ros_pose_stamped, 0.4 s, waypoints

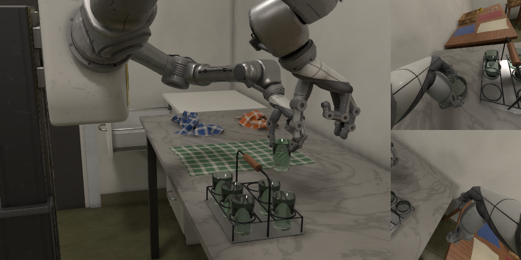R 450 -351 1100, 0 1 -100, 100 1 0, 79, tips 11 4 134, 25 99 136, 7 98 135, -11 43 71. L 578 39 947, -21 -15 -97, -56 83 -1, 48, tips 13 -18 134, 26 -82 136, 7 -82 135, -11 -47 60. Base. Camera 17 -1043 1319, 26 93 -26, 96 -27 0
right_pose: {position: {x: 0.4502, y: -0.3514, z: 1.1003}, orientation: {x: -0.702, y: -0.712, z: -0.002, w: 0.004}}
right_gripper: {position: 0.0785}
right_thumb: {thumb_x: 0.0109, thumb_y: 0.0038, thumb_z: 0.1340}
right_index: {index_x: 0.0254, index_y: 0.0988, index_z: 0.1359}
right_middle: {middle_x: 0.0067, middle_y: 0.0983, middle_z: 0.1353}
right_ring: {ring_x: -0.0108, ring_y: 0.0434, ring_z: 0.0711}
left_pose: {position: {x: 0.5778, y: 0.0385, z: 0.9474}, orientation: {x: 0.289, y: -0.949, z: 0.041, w: 0.122}}
left_gripper: {position: 0.0481}
left_thumb: {thumb_x: 0.0133, thumb_y: -0.0180, thumb_z: 0.1337}
left_index: {index_x: 0.0256, index_y: -0.0824, index_z: 0.1356}
left_middle: {middle_x: 0.0065, middle_y: -0.0821, middle_z: 0.1351}
left_ring: {ring_x: -0.0107, ring_y: -0.0471, ring_z: 0.0601}
base: {forward: 0.0000, left: 0.0000, turn_left: 0.000}

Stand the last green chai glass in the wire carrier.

right_pose: {position: {x: 0.4501, y: -0.3517, z: 1.1001}, orientation: {x: -0.702, y: -0.712, z: -0.002, w: 0.004}}
right_gripper: {position: 0.0779}
right_thumb: {thumb_x: 0.0112, thumb_y: 0.0035, thumb_z: 0.1340}
right_index: {index_x: 0.0253, index_y: 0.0984, index_z: 0.1358}
right_middle: {middle_x: 0.0067, middle_y: 0.0984, middle_z: 0.1353}
right_ring: {ring_x: -0.0108, ring_y: 0.0437, ring_z: 0.0704}
left_pose: {position: {x: 0.4963, y: 0.0001, z: 0.9448}, orientation: {x: 0.229, y: -0.964, z: 0.033, w: 0.127}}
left_gripper: {position: 0.0337}
left_thumb: {thumb_x: 0.0122, thumb_y: -0.0349, thumb_z: 0.1307}
left_index: {index_x: 0.0245, index_y: -0.0728, index_z: 0.1343}
left_middle: {middle_x: 0.0065, middle_y: -0.0736, middle_z: 0.1331}
base: {forward: 0.0001, left: 0.0000, turn_left: 0.000}
